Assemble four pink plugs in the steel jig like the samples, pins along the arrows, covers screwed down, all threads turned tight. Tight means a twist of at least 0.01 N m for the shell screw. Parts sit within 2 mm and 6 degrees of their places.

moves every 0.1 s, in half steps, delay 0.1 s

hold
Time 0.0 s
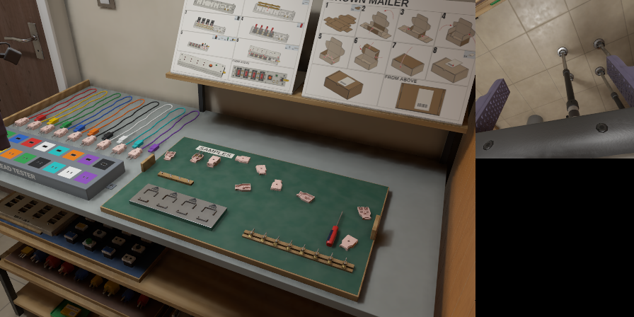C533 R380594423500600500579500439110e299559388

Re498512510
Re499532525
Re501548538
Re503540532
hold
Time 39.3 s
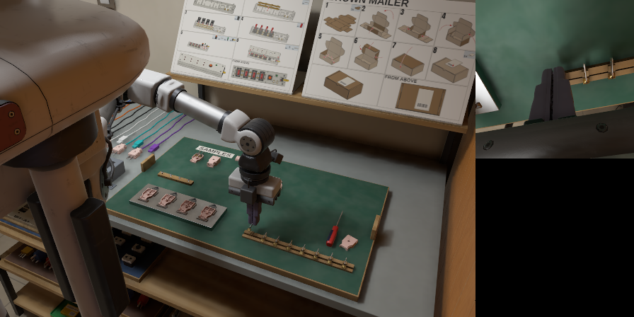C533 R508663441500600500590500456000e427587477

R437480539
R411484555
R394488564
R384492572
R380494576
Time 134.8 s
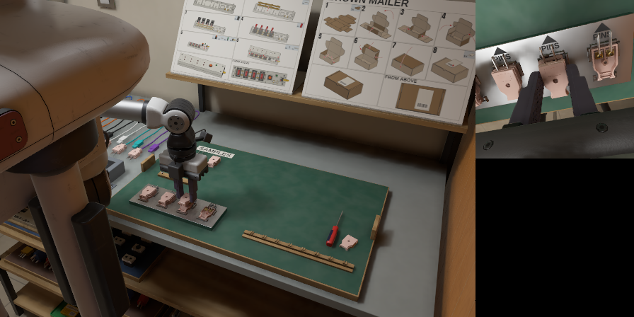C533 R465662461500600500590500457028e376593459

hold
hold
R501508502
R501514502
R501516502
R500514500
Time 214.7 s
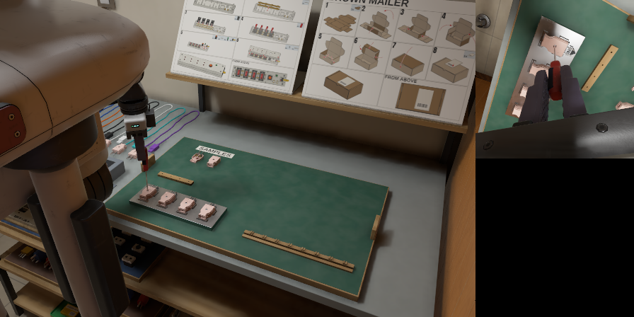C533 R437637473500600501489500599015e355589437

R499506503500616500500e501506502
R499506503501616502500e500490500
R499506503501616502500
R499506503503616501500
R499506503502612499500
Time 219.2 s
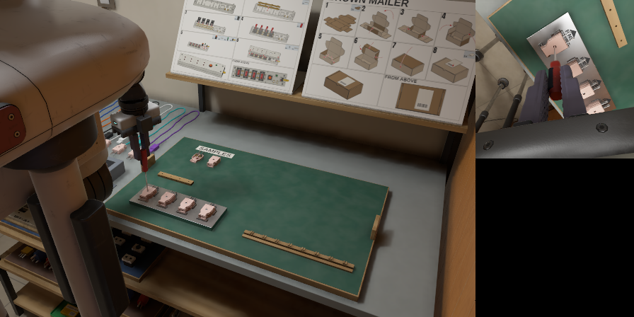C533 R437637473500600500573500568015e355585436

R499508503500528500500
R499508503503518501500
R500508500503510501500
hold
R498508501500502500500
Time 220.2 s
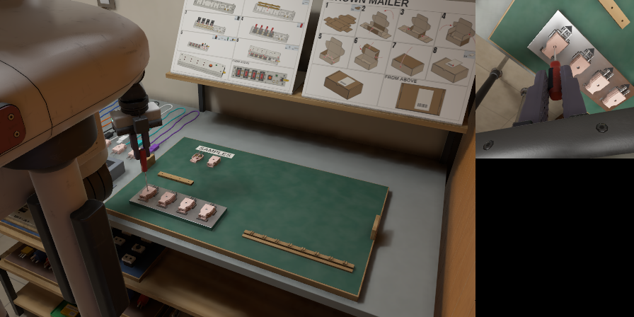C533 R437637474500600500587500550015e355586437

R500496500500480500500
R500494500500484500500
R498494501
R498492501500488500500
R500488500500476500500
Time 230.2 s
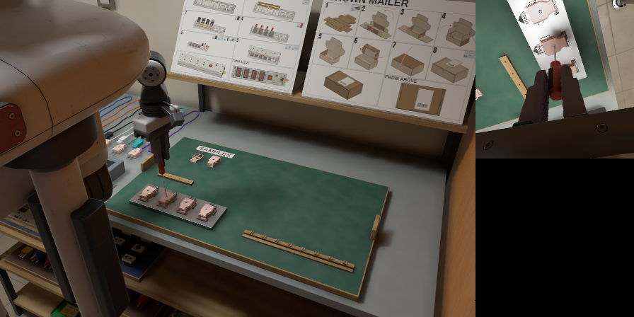C533 R452635466500600500444500417015e364570443

R499512503
hold
R502504504
R503504505502498499500
R506504508
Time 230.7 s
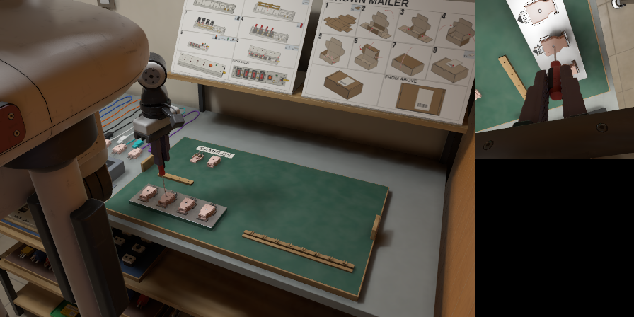C533 R452636467500600499444499417015e365570444

R507504510
R507504510e501510506
R501504502
R497506495504504498500
R495506494504524498500
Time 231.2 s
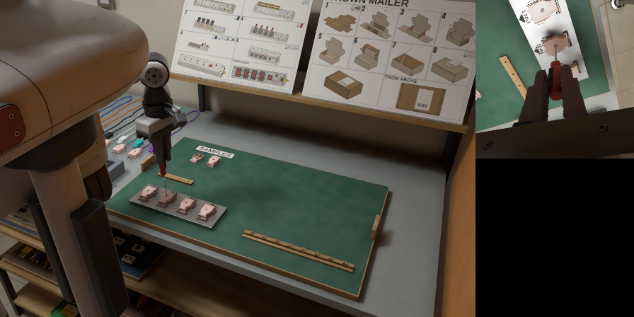C533 R452637467500600499444499417015e366571445

R497506495502550499500
R499506498500580500500
R499506498500602500500
R498506501500614500500
R498506501500616500500
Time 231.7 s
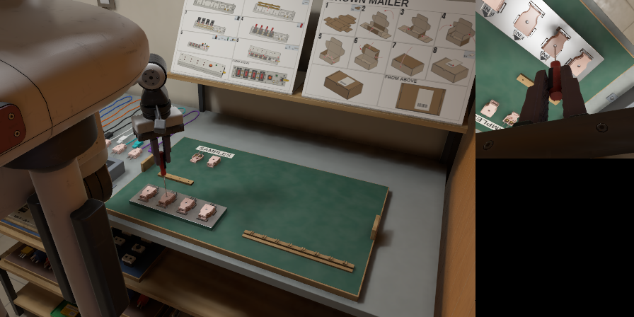C533 R452637467500600501408501462015e364575445

R498506501500616500500
R498506501500616500500e497540508
R498506501500618500500
R498506501500618500500
R498506501500618500500
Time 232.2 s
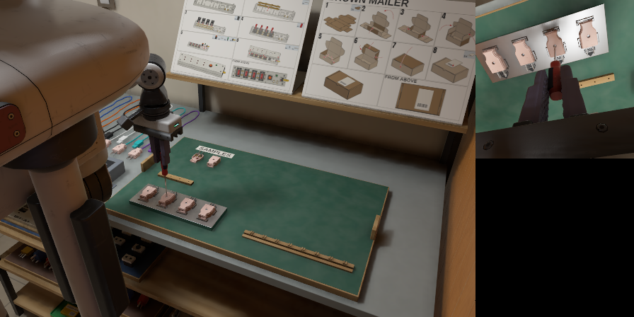C533 R451637467501600500418500557015e363584447

R500504500500616500500
R500504500500616500500
R498504501500618500500
R498504501500618500500e501512502
R499504503500616500500e500498500
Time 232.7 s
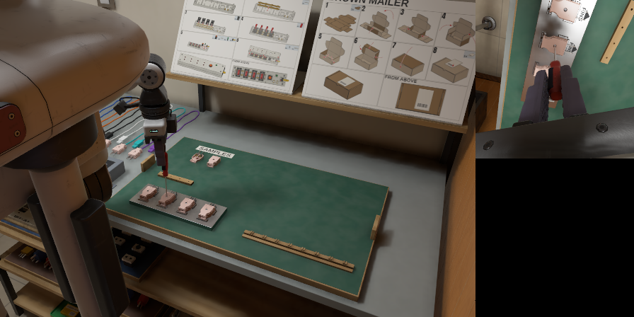C533 R451637467501600500504500600015e363591448

R501504502501616502500
R501504502501618502500
R500504500502618499500e499502498
R499504503500616500500e495488496
R501504502500616500500
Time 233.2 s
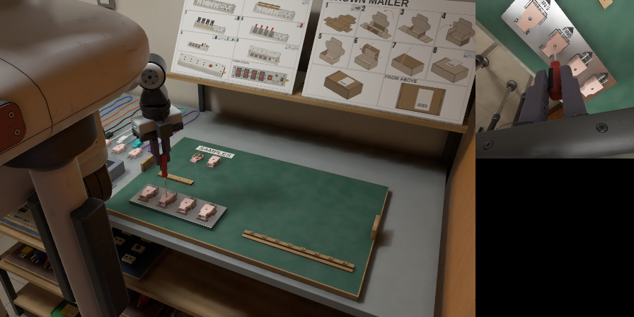C533 R451637467501600500586500551015e364592449

R501504502500616500500
R500504500502618499500e502498499
R500504500502614499500e497482495
R500504500502592499500
R501504502500566500500
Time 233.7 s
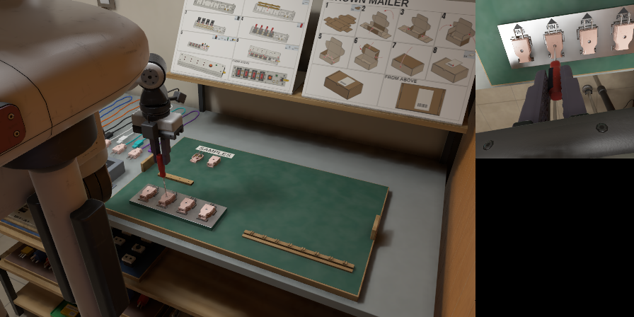C533 R451637467500600500590500457015e364590448

R501498502500536500500
R500492500502512499500
R500490500502488499500
R499490498500466500500
R500496500498432501500
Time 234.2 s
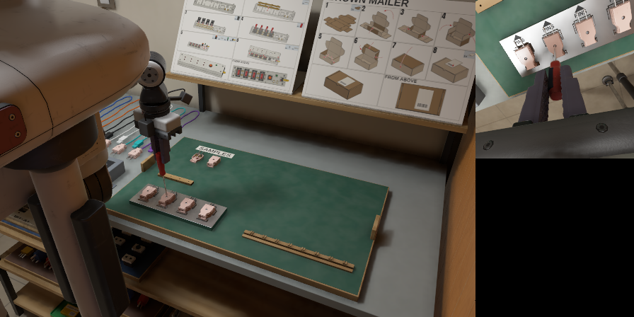C533 R452636467501600500583500444015e364591448

R498500501498402501500
R498500501500386500500
R499500498500384500500
R499500498500384500500
R499500498498384501500
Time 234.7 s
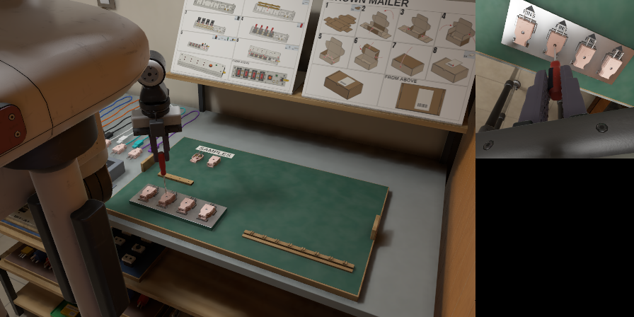C533 R451635467500600500596500527015e363583447

R499500498500382500500
R500500500500382500500e501474493
R500500500500382500500
R500500500500384500500
R499500498500384500500e502466487
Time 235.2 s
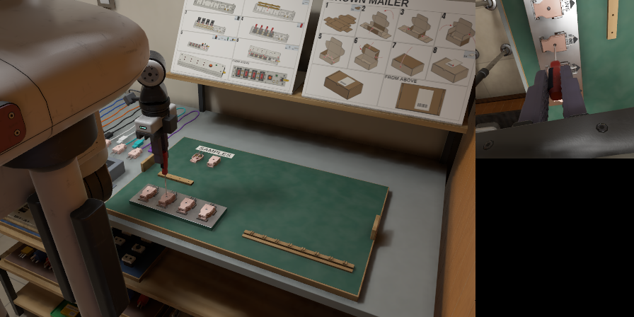C533 R451635467500600500528500596015e363575445

R499500498500382500500
R499500498500382500500e503472489
R500500500500382500500e502494499
R502500499500384500500
R502500499500384500500e501500502
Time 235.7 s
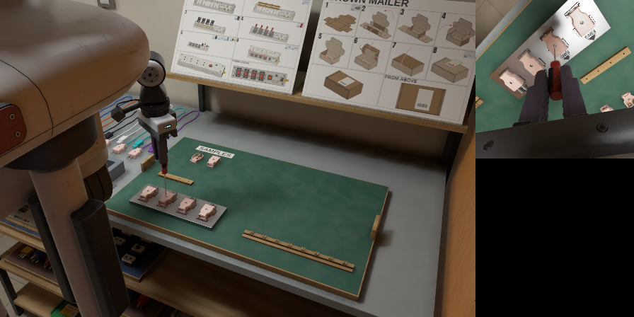C533 R451635467500600500433500574015e364568442

R499500498500384500500e502500499
R502500499500382500500e500500500
R500500500498382501500e503496501
R500500500498382501500e500510504
R500500500500384500500e500500500
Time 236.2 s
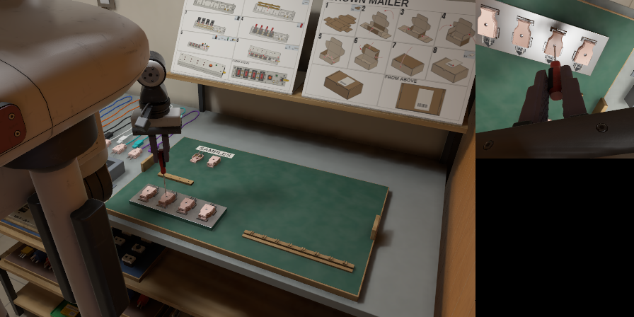C533 R451635466500600500402500483015e365568442

R501500502500388500500e500498500
R500500500500408500500e498506501
R500500500500434500500
R500500500500466500500
hold
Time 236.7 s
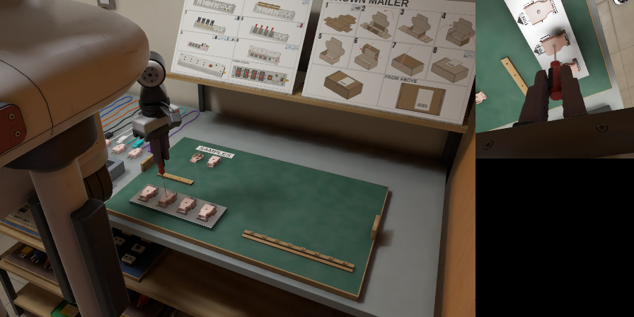C533 R451635467501600500442501418015e364569442

R500500500500498500500
R500500500
hold
R500504500
R500510500
R500512500
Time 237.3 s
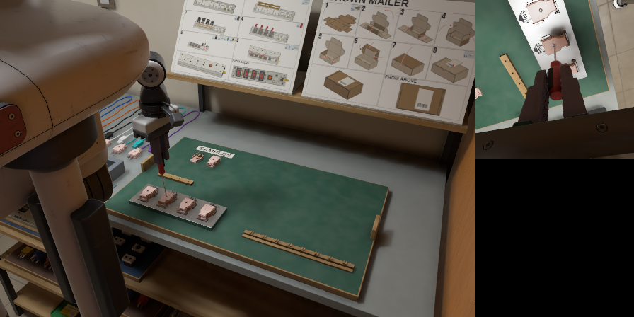C533 R451636467500600500444501417015e364568442

R501506502
R503504505e504508507
R506504508e505508509
R507504510e505506509
R507504510
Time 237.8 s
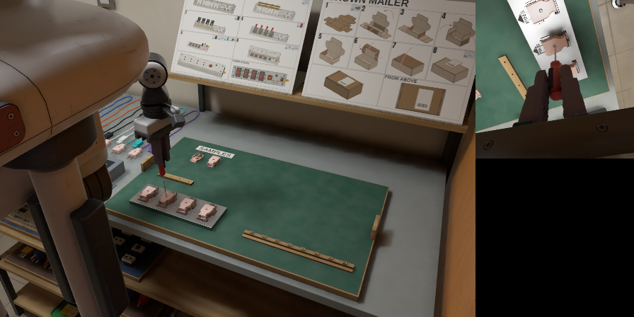C533 R452636467500600499444499417015e365569444

R503504505
R498506496
R495506494504512498500
R495506496502534499500
R497506499500564500500
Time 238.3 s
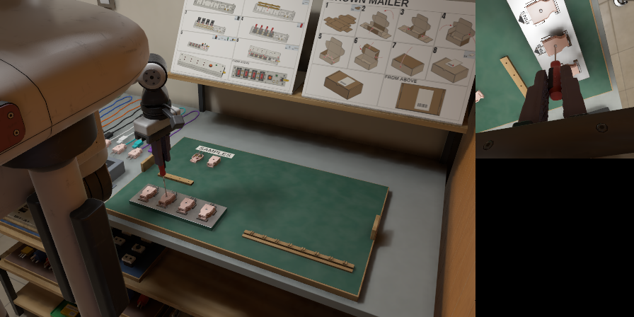C533 R452637467500600501440501420015e365569444

R499506498500592500500
R499506498500610500500
R498506501500616500500
R498506501500616500500e498542510
R498506501500616500500
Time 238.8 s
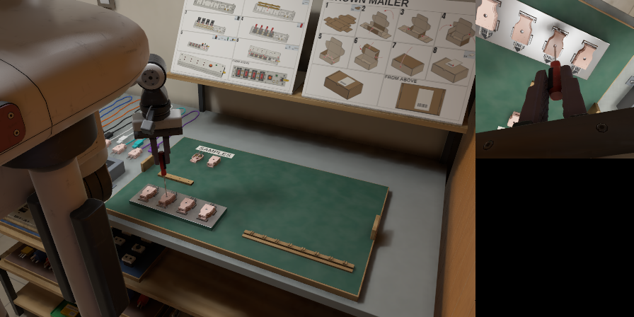C533 R452637467500600500400500491015e364576445

R498504501500618500500
R498504501500618500500
R500504500500618500500
R500504500500616500500
R500504500500616500500
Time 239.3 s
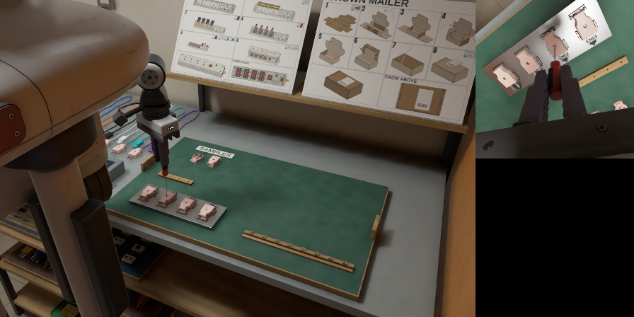C533 R451637467500600500439500579015e363585447

R498504501500616500500
R498504501500618500500
R499504503500618500500
R501504502500618500500e500498500
R501504502500616500500
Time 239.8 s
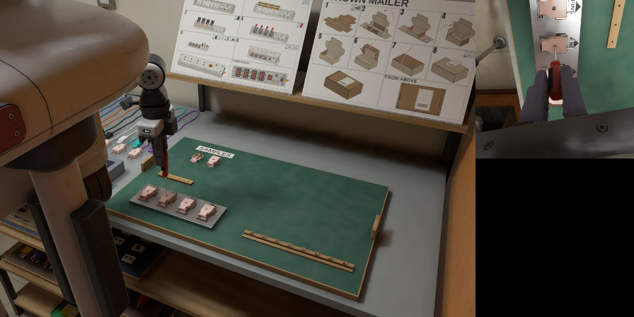C533 R451637467500600500533500594015e364592448

R500504500502616499500
R501504502502616499500e502520504
R501504502500618500500e499486498
R501504502500618500500
R500504500502616499500
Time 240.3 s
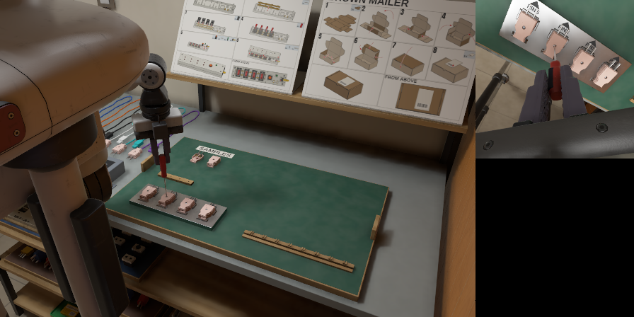C533 R451637467500600500597500523015e364591449

R500504500502616499500e504516503
R501504502500604500500e499486498
R501504502500580500500e498478496
R500500500500550500500
R500494500
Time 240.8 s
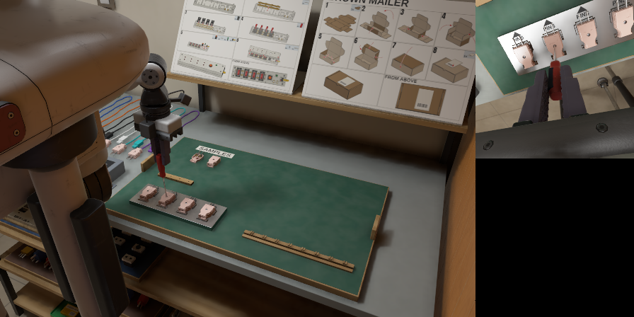C533 R452637467500600500582500443015e364590449

R500490500500498500500
R500490500500478500500
R500494500500450500500
R498498501500416500500
R498498501500394500500
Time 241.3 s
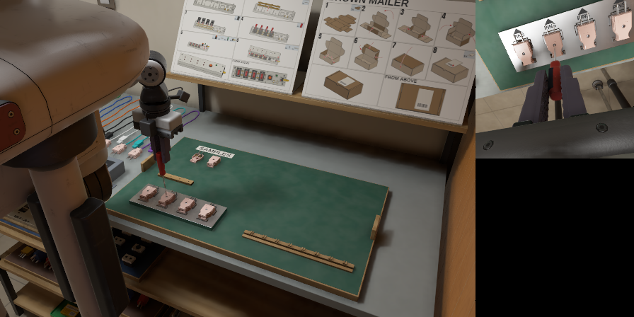C533 R452635467500600500591500459015e364588448

R497500499500384500500
R499500498500384500500
R500500500500384500500
R500500500498384501500
R500500500500382500500e501476493
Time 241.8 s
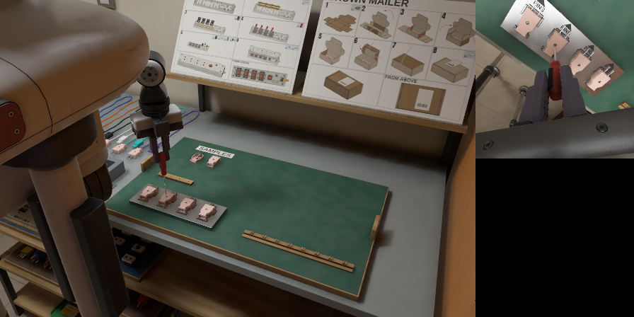C533 R451635467500600501584499554015e363579446

R499500498500382500500
R499500498500382500500
R499500498500382500500
R499500498500382500500
R502500499500384500500e503476492
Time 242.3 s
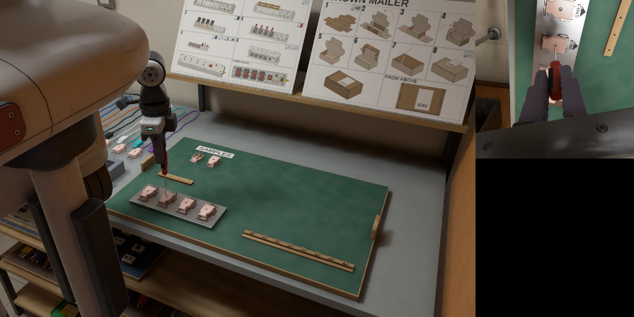C533 R451635467500600501498499600015e364571443

R502500499500384500500e500500500
R502500499500384500500
R500500500500382500500e499506503
R500500500500382500500e500500500
R502500499500382500500e502496499
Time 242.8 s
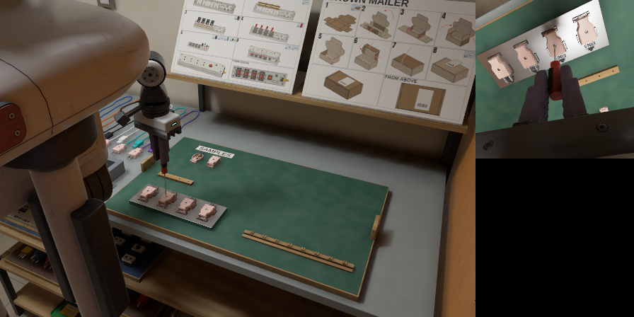C533 R451635466500600501414500551015e364568442

R500500500498384501500e502496499
R500500500500384500500e497510504
R500500500500382500500e501502502
R500500500500382500500e502508504
R500500500498396501500
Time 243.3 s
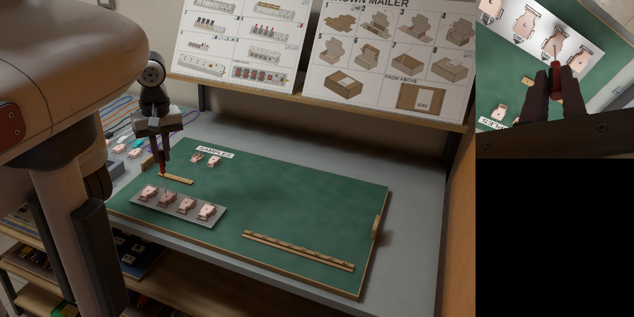C533 R451635466500600501411500454015e364568442

R501500502500422500500e502494499
R500500500500452500500
R500500500500478500500
R500500500
hold
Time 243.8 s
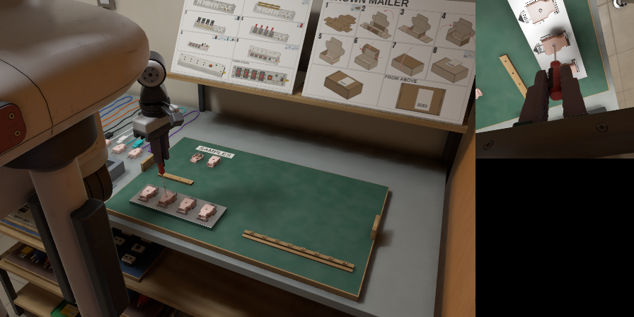C533 R451635467500600500444500417015e365567442

hold
R500506500
R500512500
hold
R501504502
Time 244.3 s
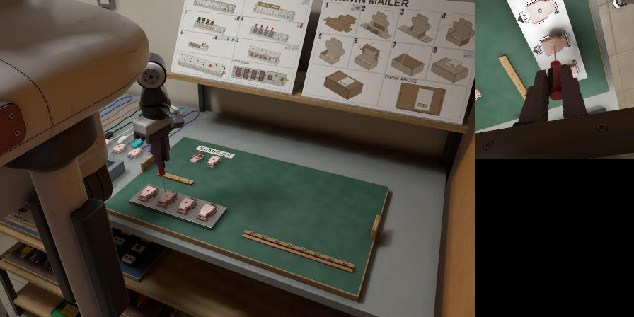C533 R452637467500600500444500417015e365567443

R503504505
R505504509
R507504510
R506504508
R501504502
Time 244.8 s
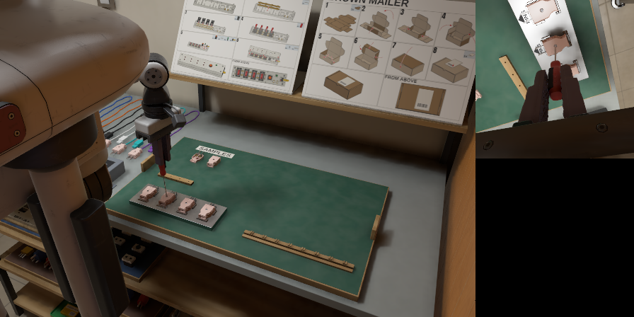C533 R452637467499600499444499417015e366568444

R495506496503504496500
R495506494503522496500
R498506496502548499500
R499506498500582500500
R500506500500606500500
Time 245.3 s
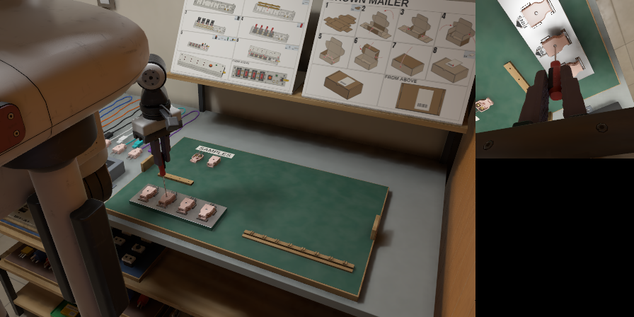C533 R452637467500600501427501431015e365569443

R499506498500618500500
R499504498500622500500
R498504501500622500500e494548510
R498504501500622500500
R498504501500622500500
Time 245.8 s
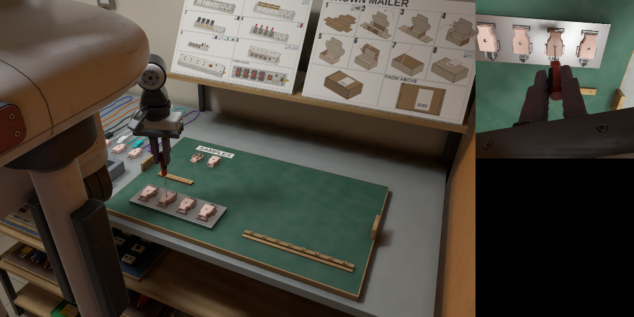C533 R452637467500600501403500525015e363578445

R500504500500622500500
R500504500500622500500
R498504501500624500500
R498504501500624500500
R498504501500622500500
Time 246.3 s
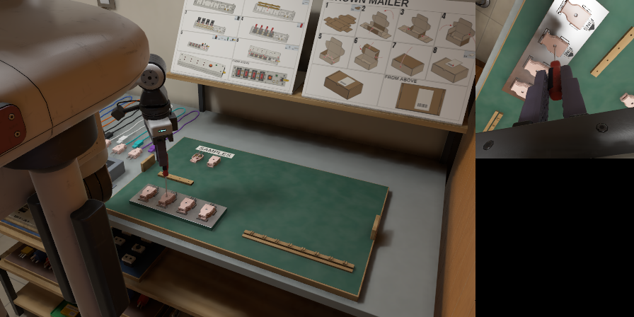C533 R451637467500600500474500596015e363587447

R500504500500622500500
R498504501500622500500e501512502
R501504502500622500500e500494500
R499504503500622500500
R501504502500622500500
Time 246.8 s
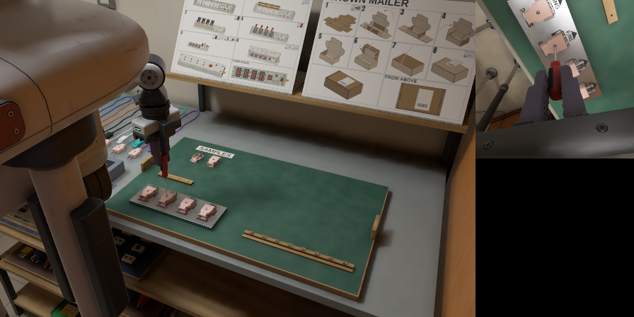C533 R451637467501600500570500571015e363591448

R500504500500622500500e500500500
R500506500502622499500e497484495
R500506500502620499500
R501506502500604500500
R501506502500582500500
